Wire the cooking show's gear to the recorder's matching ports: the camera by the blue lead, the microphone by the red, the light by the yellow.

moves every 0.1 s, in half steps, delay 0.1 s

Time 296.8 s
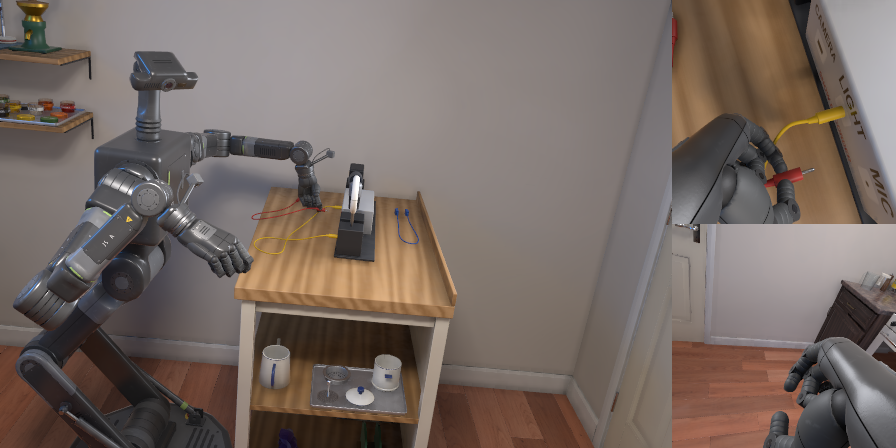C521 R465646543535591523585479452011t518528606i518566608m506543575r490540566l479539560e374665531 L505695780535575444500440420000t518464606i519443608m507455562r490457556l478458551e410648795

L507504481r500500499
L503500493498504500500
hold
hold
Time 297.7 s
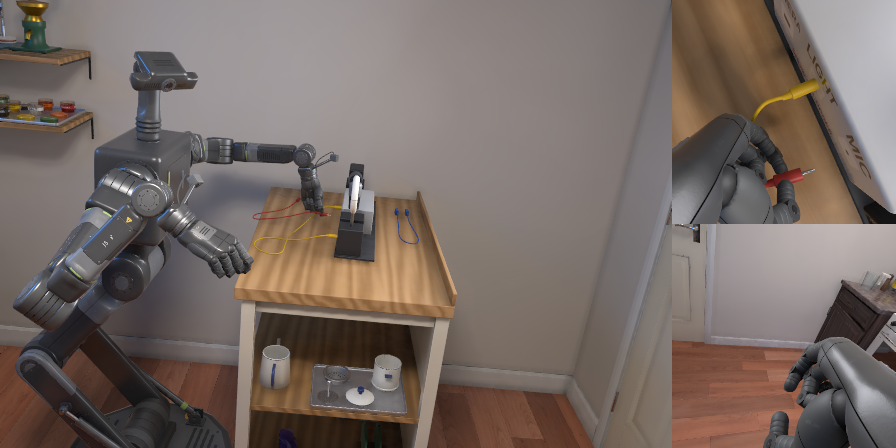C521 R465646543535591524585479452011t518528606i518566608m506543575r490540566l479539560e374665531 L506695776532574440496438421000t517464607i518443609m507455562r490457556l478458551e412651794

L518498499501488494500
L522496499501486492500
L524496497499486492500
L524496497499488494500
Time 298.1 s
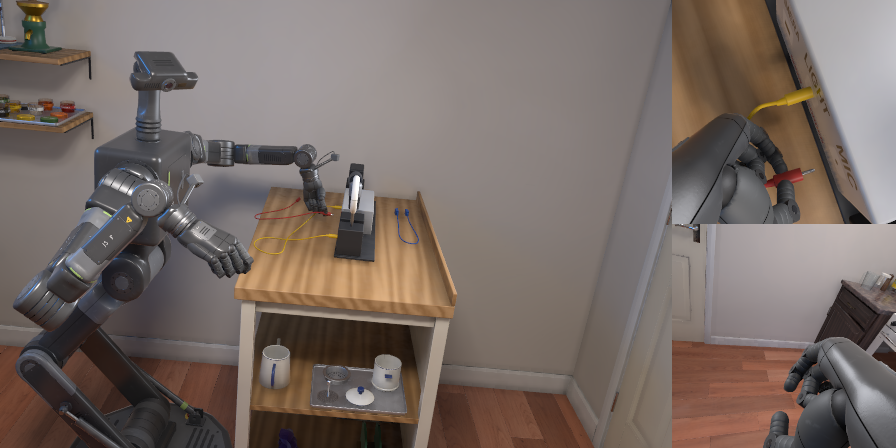C521 R465646543535591524585479452011t518528606i518566608m506543575r490540566l479539560e374665531 L510695776541572444500438421000t517464607i518443609m507455562r490457556l478458551e413653793

L522498497501490496500
L518498497
L516500498
L514500500
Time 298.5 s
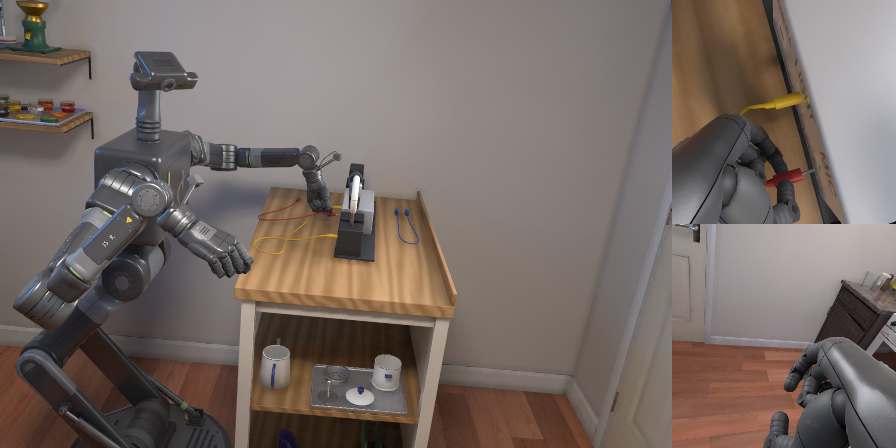C521 R465646543535591524585479452011t518528606i518566608m506543575r490540566l479539560e374665531 L514694775544571446503439421000t517464607i518443609m507455562r490457556l478458551e416656792

L514500500
L512500500
L510500499
Lt503484491i504516490
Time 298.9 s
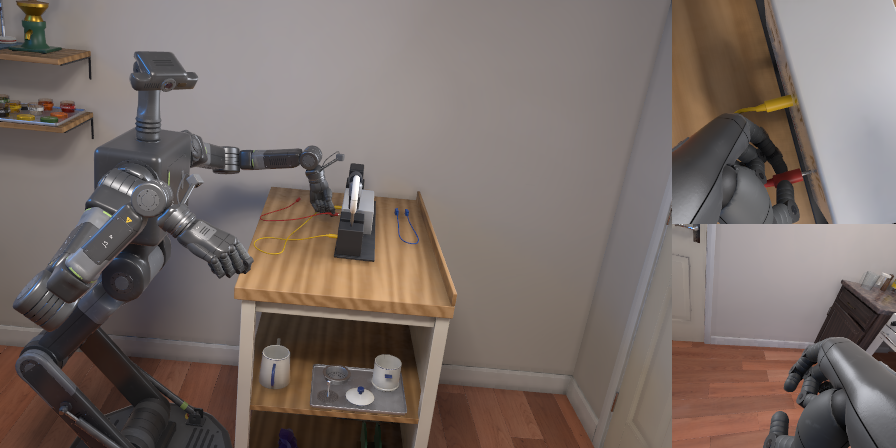C521 R464646543535591524585479452011t518528606i518566608m506543575r490540566l479539560e374665531 L516694775544571446503439421000t517464607i518443609m507455562r490457556l478458551e418658790

Lt503482489i504518488
Lt504480487i505520486
Lt504477485i505522484
Lt505474481i506525480
L510500501498498502500
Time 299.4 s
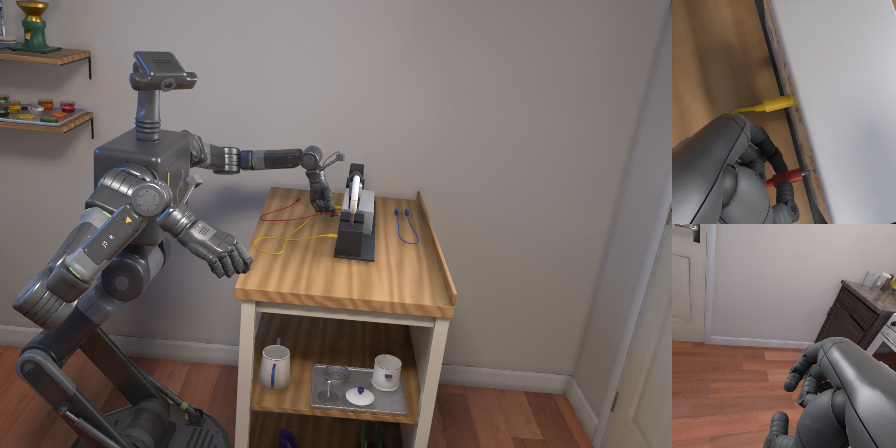C521 R464646543535591524585479452011t518528606i518566608m506543575r490540566l479539560e374665531 L516695775545571446503439421000t517464606i518443609m507455562r490457556l478458551e418658790

L514500500499494504500
L518500497501492504500
L518500497501492506500
L522500499501492506500
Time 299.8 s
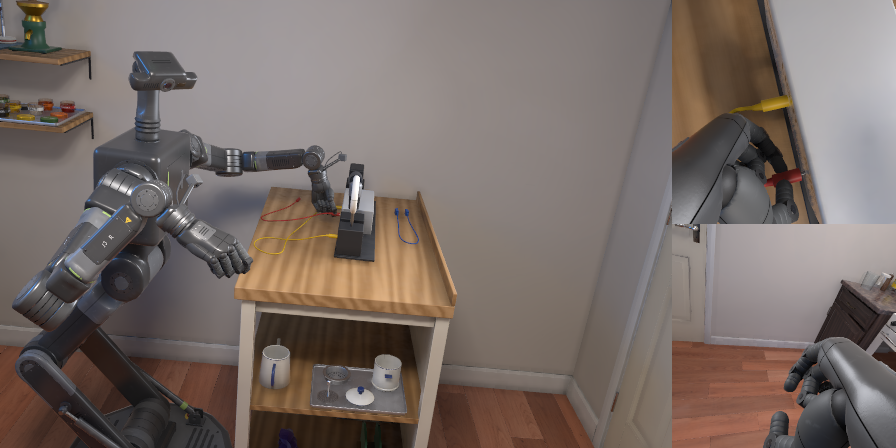C521 R464646543535591524585479452011t518528606i518566608m506543575r490540566l479539560e374665531 L518694775545573448508439421000t516464606i518443609m507455562r490457556l478458551e422659788

L524500499501492506500
L526500498501492506500
L524500499499492506500
hold
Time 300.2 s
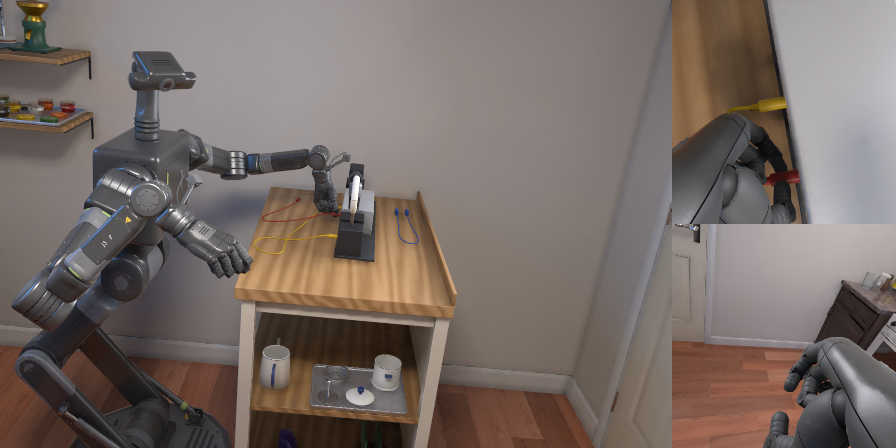C521 R464646543535591524585479452011t518528606i518566608m506543575r490540566l479539560e374665531 L519694775544575451515440422000t514463606i518443609m507455562r490457556l478458551e427661786

L522500499
hold
hold
hold
L512500500t508478485i506524481m500500501l500500501
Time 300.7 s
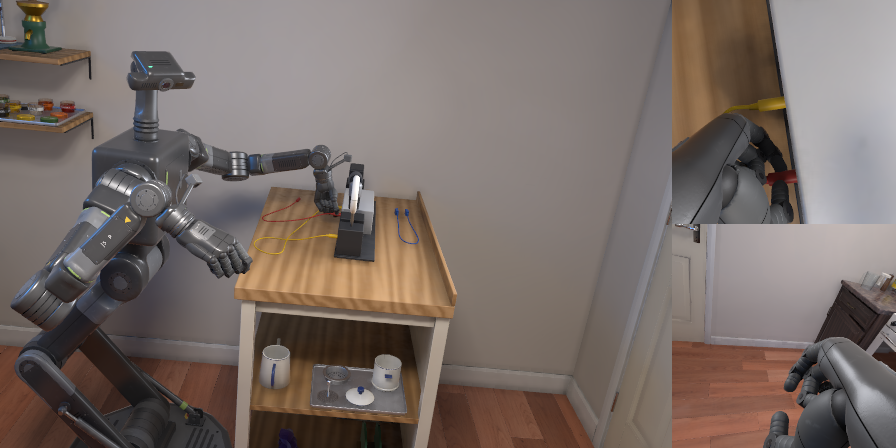C521 R464646543535591524585479452011t518528606i518566608m506543575r490540566l479539560e374664531 L520694775544575451516439422000t513463605i518442609m507455562r490457556l478458551e428661785

L506500501t506488493i503514490m500501505r500502503l501502502
L506500501t505502500i500499497m500501506r500502507l500501504
L504496501t505509503i499492499m500502508r500502506l500502505
L495484509t505510503i498491500m500501507l500501504
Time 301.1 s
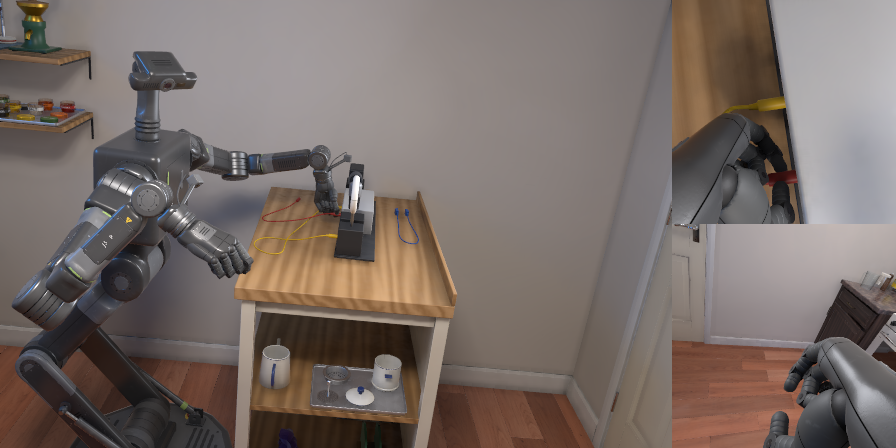C521 R465646543535591523585479452011t518528606i518566608m506543575r490540566l479539560e374665531 L520694775544575450516439422002t516465606i518440607m507457569r490459562l478460555e427661786

L477470520i499492500m500500503r500500502l500500502
L458454534504496499500t500502499i499498500m500499503r500500502l501500502
L450442548508490501500i500501500r500500502
L449432566514480502500r500500502
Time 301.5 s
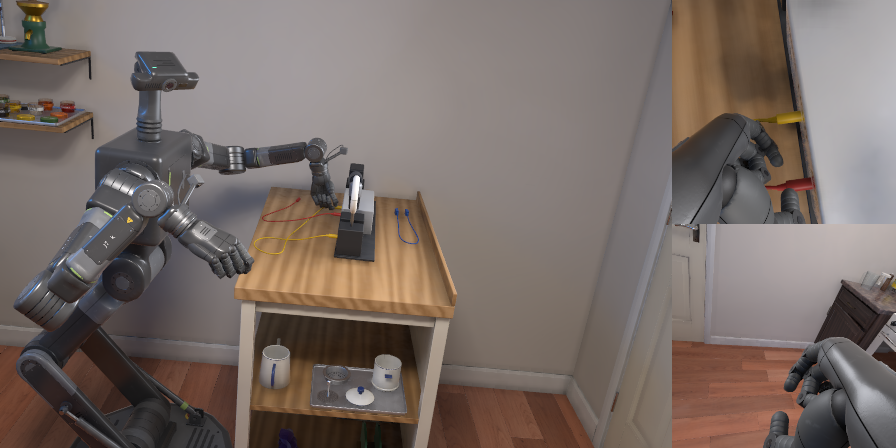C521 R465646543535591523585479452011t518528606i518566608m506543575r490540566l479539560e374665531 L513686782546576454518441421012t518472607i517434608m507457574r490459564l479460558e420654791

L449430582521468503500l500500502
L450438590525460503500r500501501
L449450596527458504500e466440517
L450480602529456508500e473450512
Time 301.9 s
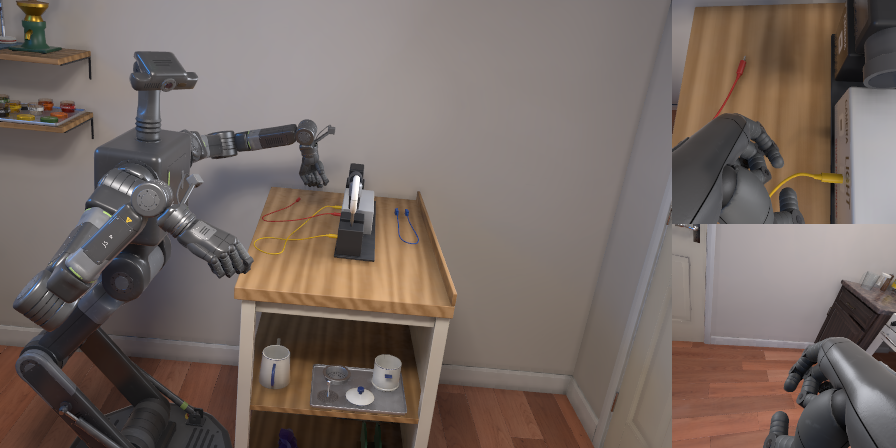C521 R465646543535591524585479452011t518528606i518566608m506543575r490540566l479539560e374665532 L503673801553582480540455420011t517472606i517435608m507457574r490460566l478461559e412642796

L454514602530456510500
L459548597528458512500
L465566592528458514500
L468578585529458516500
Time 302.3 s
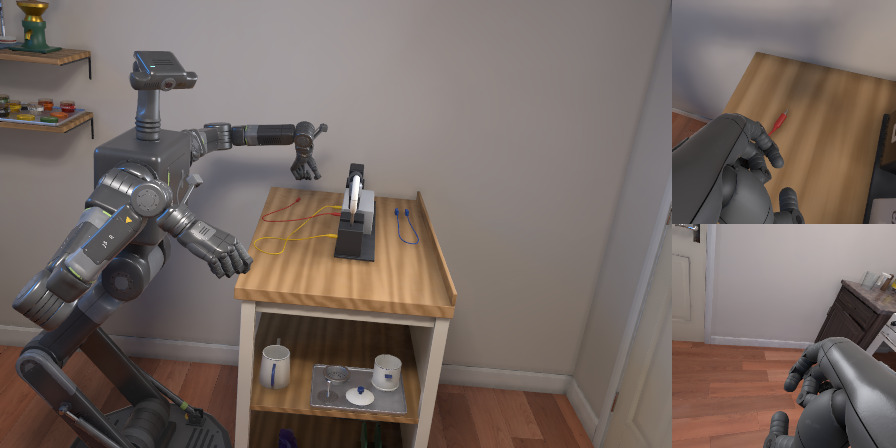C521 R464646543535591524585479452011t518528606i518566608m506543575r490540566l479539560e373665532 L493681823547587513566475429011t517472606i517435608m507457574r490460566l478461560e410640796

L471576577527458516500
L476562560523464517500
L482546543518470516500
L488530526514476512500
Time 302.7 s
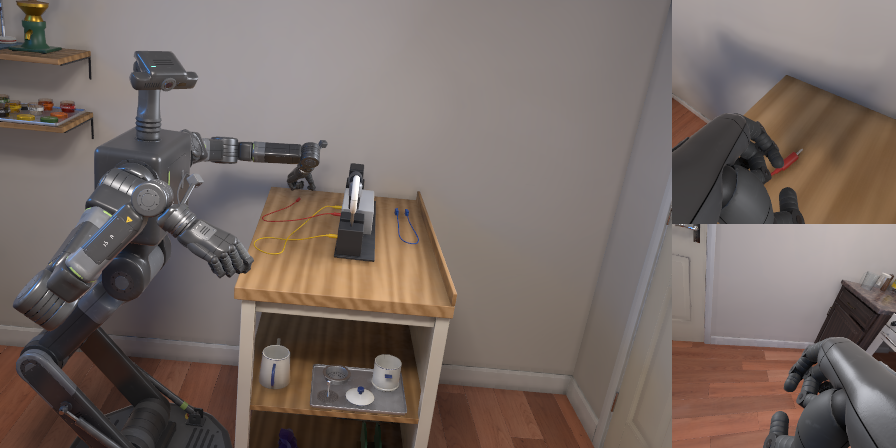C521 R465646543535591523585479452011t518528606i518566608m506543575r490540566l479539560e373665532 L487694837531587538584494446011t517472606i517435608m507457574r490460566l478461560e417651793

L492520515510482511500
L497510507
L500504500502498502500
L502500500502500500500
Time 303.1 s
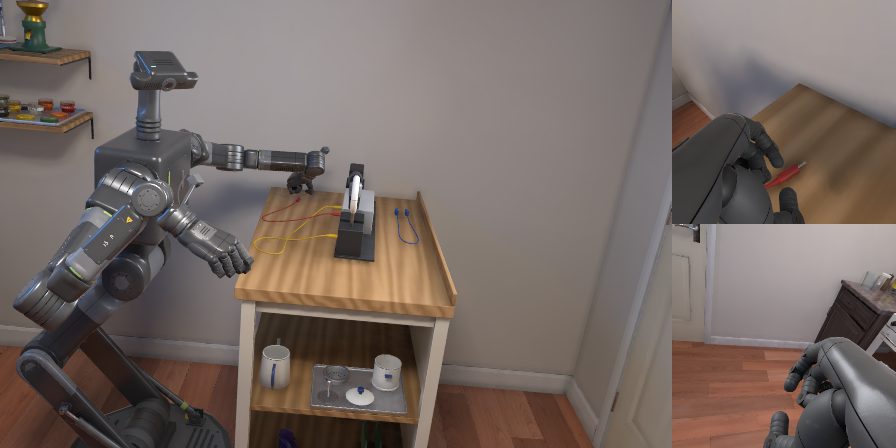C521 R465646543535591523585479452011t518528606i518566608m506543575r490540566l479539560e373665532 L485697840523587544588500453011t517472606i517435608m507457574r490460566l478461560e421655790

L502498500
hold
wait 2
L500498498
hold
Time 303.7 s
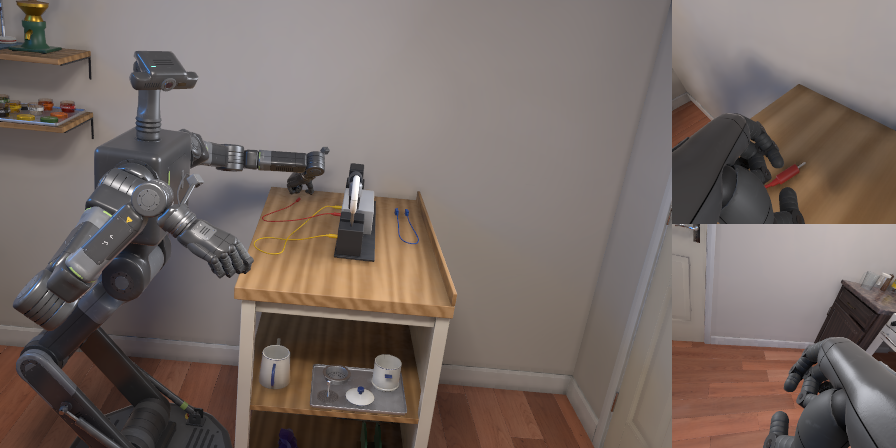C521 R465646543535591523585479452011t518528606i518566608m506543575r490540566l479539560e373665532 L485697840523587544588500453011t517472606i517435608m507457574r490460566l478461560e421655790

hold
hold
L495508505
L489518510
L484528514
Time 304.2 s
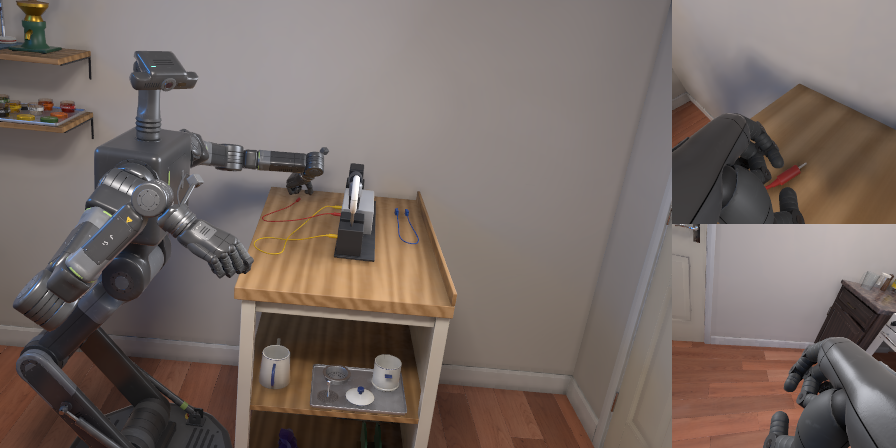C521 R465646543535591524585479452011t518528606i518566608m506543575r490540566l479539560e373665532 L484699841523587544588500453011t517472606i517435608m507457574r490460566l478461560e420655791

L482532517500498500500
L486536512
L493534505
L498530500
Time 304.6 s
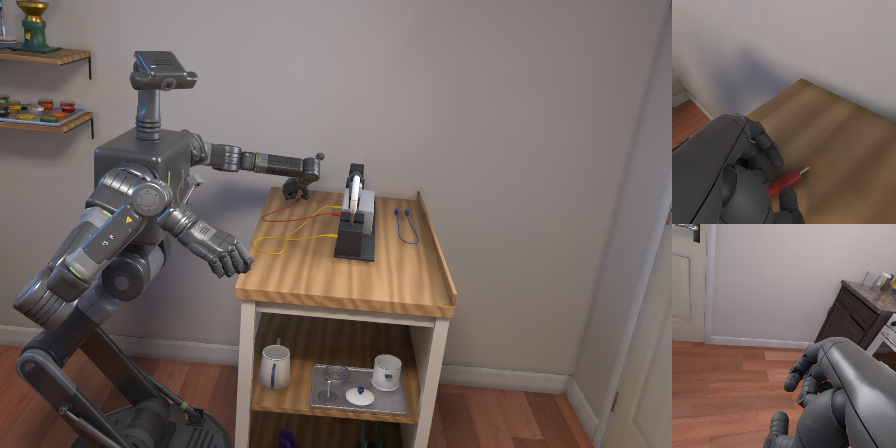C521 R464646543535591523585479452011t518528606i518566608m506543575r490540566l479539560e373665532 L481706843523587544589500454011t517472606i517435608m507457574r490460566l478461560e418656791

L500522500
hold
hold
L502504500
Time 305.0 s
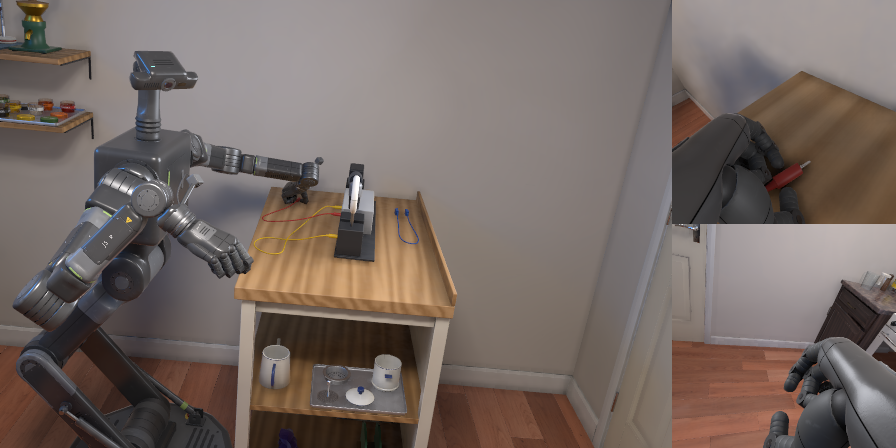C521 R464646543535591524585479452011t518528606i518566608m506543575r490540566l479539560e373665532 L481708844523586545589500454011t518472606i518435607m507457574r490460566l478461560e418657790

hold
hold
Lt500495500i501505500
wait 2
Li500504500
Lt499498500i500504500
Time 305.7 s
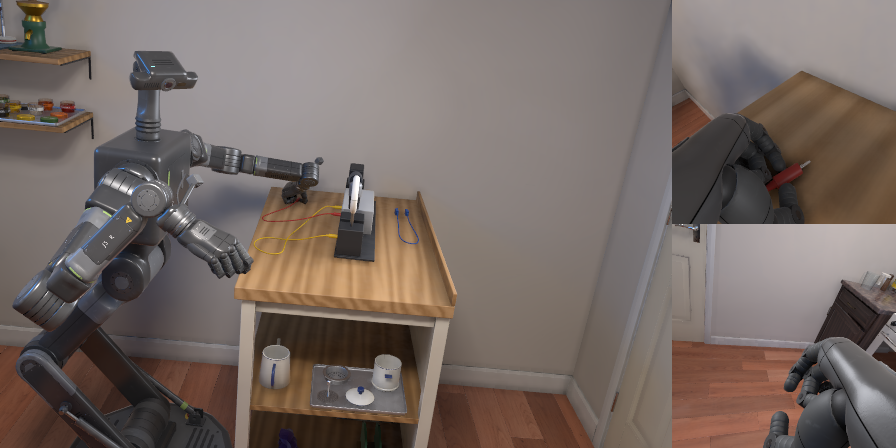C521 R464646543535591524585479452011t518528606i518566608m506543575r490540566l479539560e373665532 L481708844523586545589500454005t518468606i519440607m507457574r490460566l478461560e418657790

Lt499498500i500504500
Lt500498499i501503499
Lt501488493i502511493m500500498r500499498l501500498
Lt502479487i504519487m500500497r500500497
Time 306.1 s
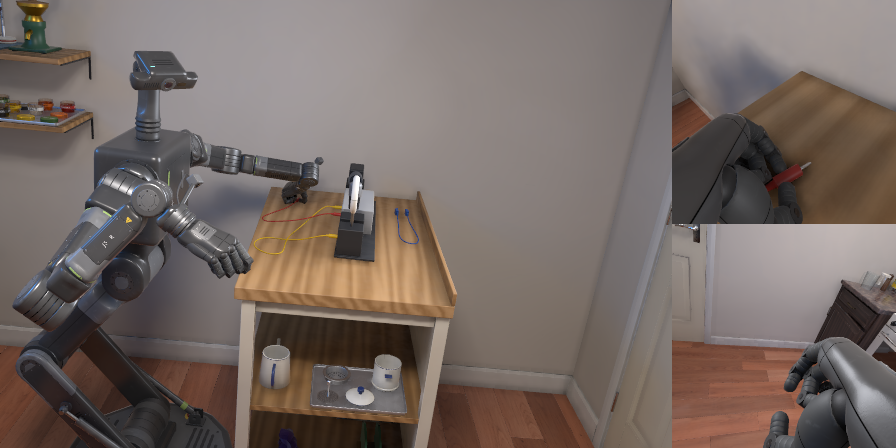C521 R464646543535591524585479452011t518528606i518566608m506543575r490540566l479539560e373665532 L481708844523586545589500454002t518467606i519442607m507457574r490460566l478461560e418657790

Lt503477486i505520485m500500497r500500497l501500497
L502494498t503477486i505522485m500500497r500500497
L502482498m500500497r500500497l500500498
L505468489498504498500t503479486i505521485m500500497r500500497l500500498
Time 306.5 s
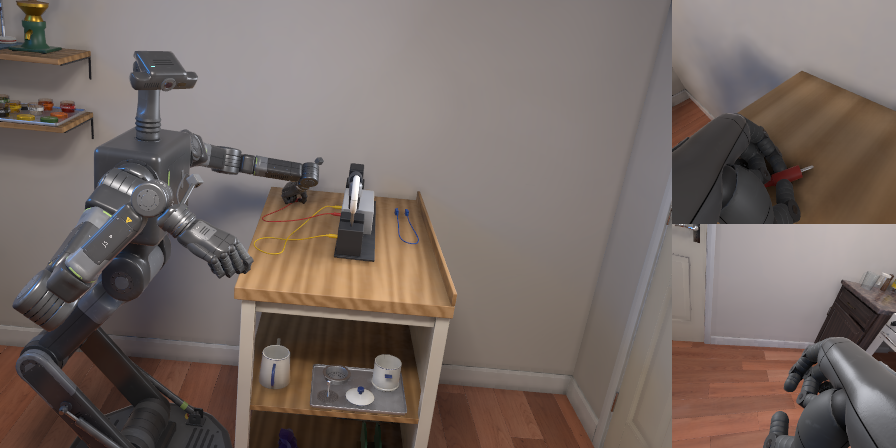C521 R465646543535591524585479452011t518528606i518566608m506543575r490540566l479539560e373665532 L481708843523587544589500454000t517464605i519443607m507456570r490460562l479460556e418657791

L508458471495510497500t503482489i504518488m500500497r500500497l500500498
L514462445491518491500t502486492i503514491m500500497l501499498
L520474416486526486500t501490494i502511493m500500497r500499497l500499498e463452522
L525484393482534484500t502487493i503513492m500500497l500499498
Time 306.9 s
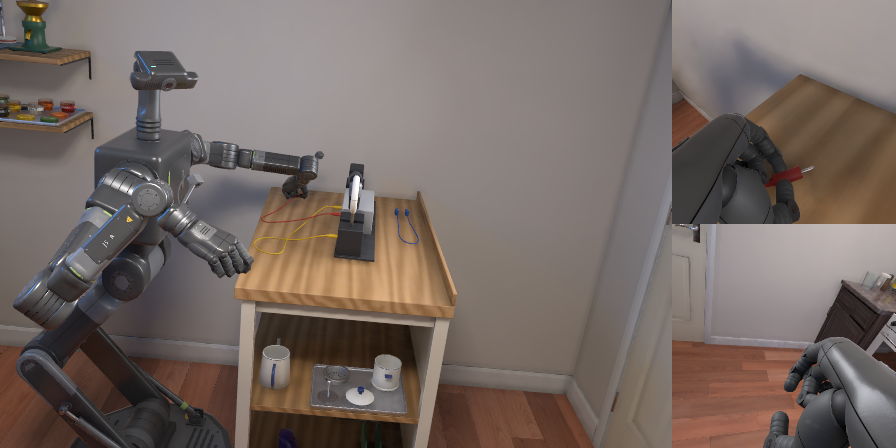C521 R465646543535591523585479452011t518528606i518566608m506543575r490540566l479539560e373665532 L483701835531587538584494446000t517464606i519443608m507456566r490460559l479460554e412650794

L526488383477538483500t502485491i503516490m500500497l500500498
L529490379473542484500t503482489i504518488m500499498r500499499l500499498
L529490379473544484500t503480487i504519485
L529494383471546484500t504478485i505521483r499499499
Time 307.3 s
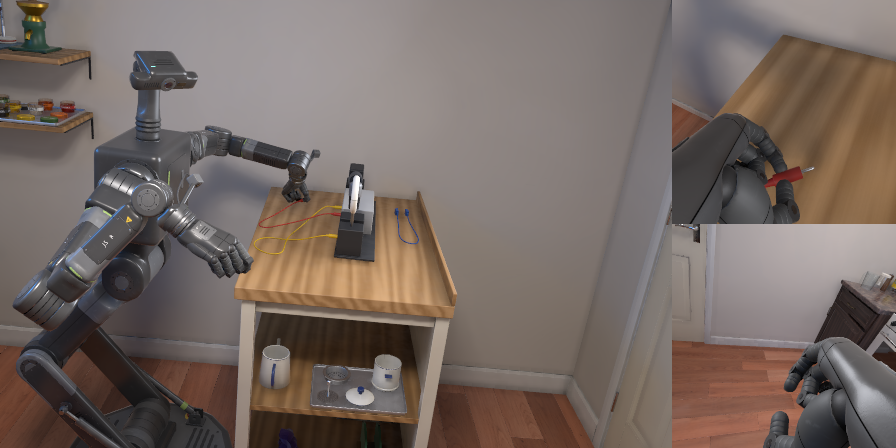C521 R464646543535591523585479452011t518528606i518566608m506543575r490540566l479539560e373665532 L489699810548587513564475428000t517464605i519443608m507456563r490459557l478459551e406637797

L530494385469548484500t504477484i505522482r499499499
L530494387468550486500r499498499
L531496390468550488500
L531496394468550490500
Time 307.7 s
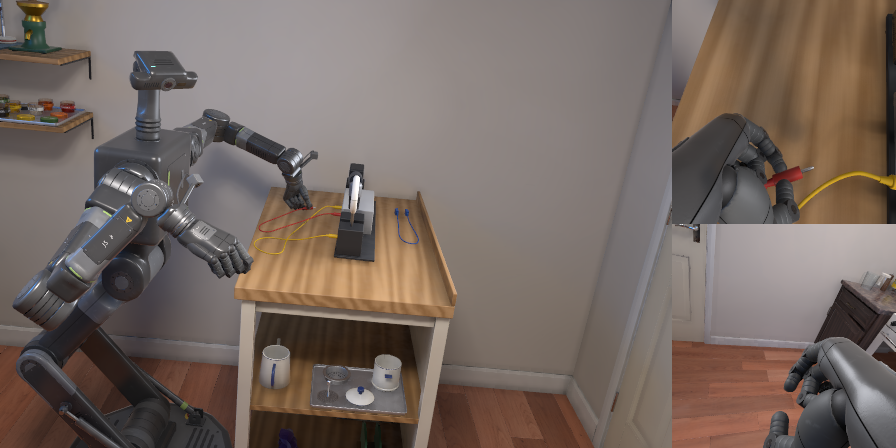C521 R464646543535591523585479452011t518528606i518566608m506543575r490540566l479539560e373665532 L494697786555580478535454418000t517464605i519443608m507455563r490457556l478458551e405628798

L531496394469550492500
L532496398469550496500
L531496405473546498500
L526496417478538499500t504477485i505523483
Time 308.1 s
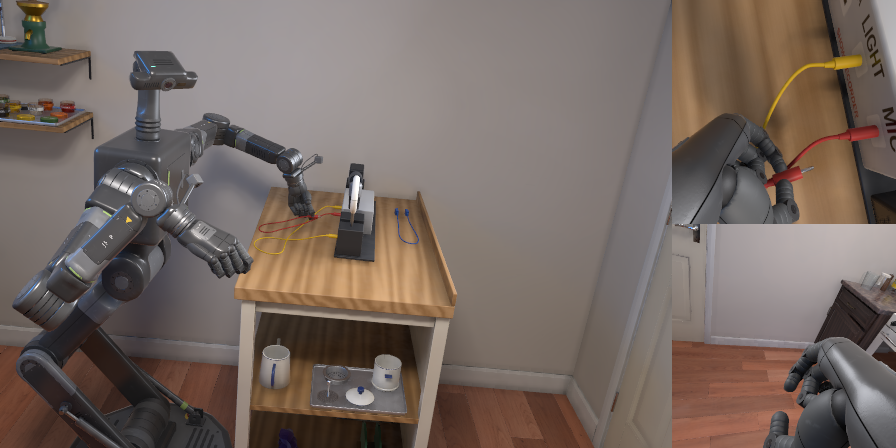C521 R464646543535591524585479452011t518528606i518566608m506543575r490540566l479539560e373665532 L500696763545570444504436424000t517464605i519443608m507455563r489457556l478458551e407640797

L522496430482530501500t504479487i505521486m500499499
L517496449486524502500t503483490i504518489m500499498r500499499l500499499
L512498468490514501500t502487493i503514492
L506500483496508501500t502488494r500500499
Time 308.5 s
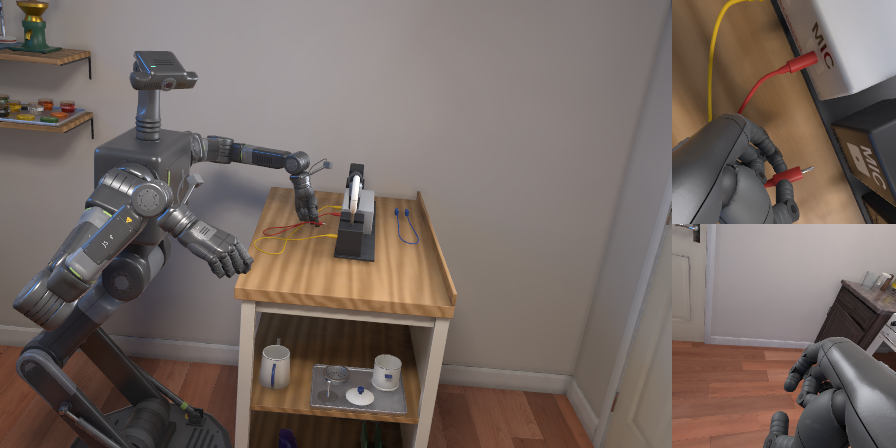C521 R465646543535591524585479452011t518528606i518566608m506543575r490540566l479539560e373665532 L503695750532563429491428432000t517464606i518443608m507455562r489457556l478458550e411650794

Li503513492m500500501l500501500
hold
hold
hold
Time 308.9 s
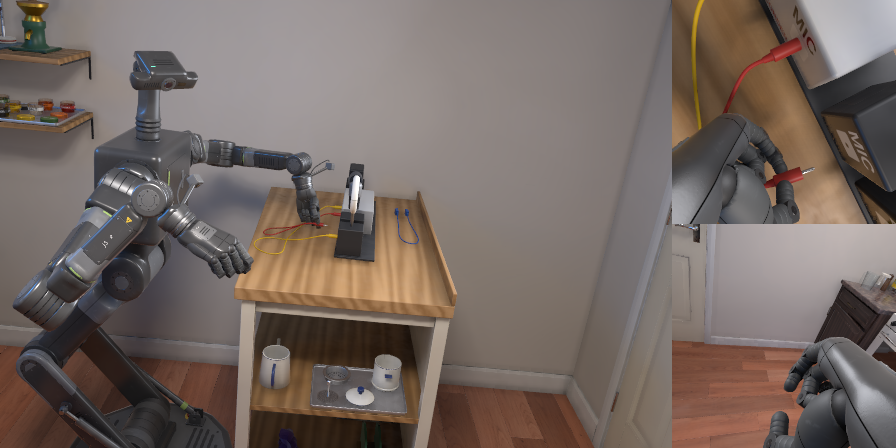C521 R465646543535591524585479452011t518528606i518566608m506543575r490540566l479539560e373665532 L503695748529562427488426433001t517465606i518444608m507454562r490457555l477458550e413652793

hold
L502500502
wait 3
L510500501500494502500
L518498499500488502500
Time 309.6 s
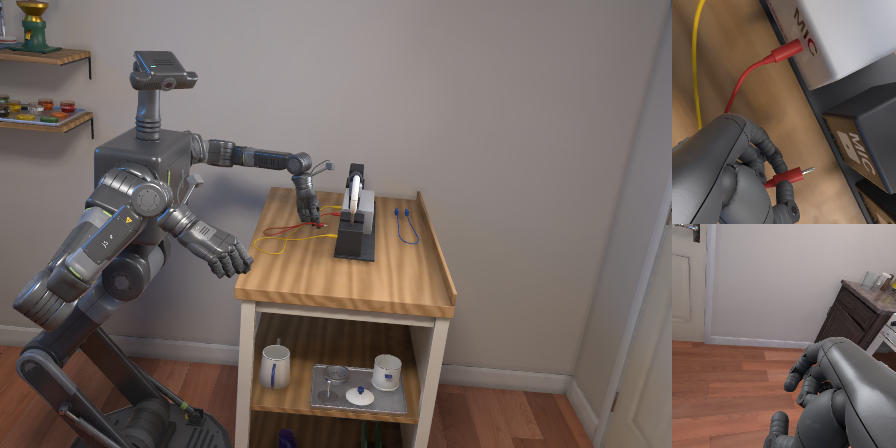C521 R465646543535591524585479452011t518528606i518566608m506543575r490540566l479539560e373665532 L504695748530562427489426433001t517465606i518444608m507454562r490457555l477458550e413653793

L524498499500486500500
L528498498500484500500
L526498498500484502500
L524496499500486502500
